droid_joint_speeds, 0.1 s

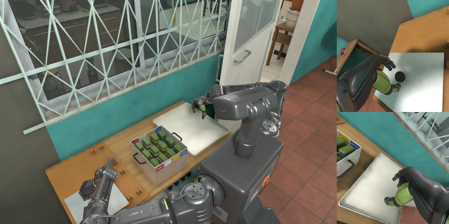R joints 107 76 -106 125 63 -69 61, 446 -318 214, -2 0 -100, 99 -12 -2, 38, tips 15 10 125, 15 83 125, 6 44 74, -10 40 66, -21 39 60. L joints 79 61 -99 102 42 -71 92, 517 366 76, -1 1 -100, -80 -60 0, 50, tips 15 -14 124, 24 -79 125, 7 -79 125, -10 -40 66, -22 -39 60. Torso joints 338. Base. Camera -184 574 1089, 55 -56 -62, -72 -70 -1

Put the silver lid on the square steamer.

[0.00, 0.00, 0.00, -0.01, 0.00, 0.00, 0.00, 0.60, 0.000, 0.000, 0.000, 0.000, 0.000, 0.000, 0.000, 0.000, 0.000, 0.000, 0.000, 0.000, 0.000, 0.000, 0.000, -0.11, -0.07, -0.02, -0.05, -0.09, 0.05, 0.10, 0.48, 0.000, 0.000, 0.000, 0.000, 0.000, 0.000, 0.000, 0.000, 0.000, 0.000, 0.000, 0.000, 0.000, 0.000, 0.000, 0.000, 0.000, 0.000, 0.00]
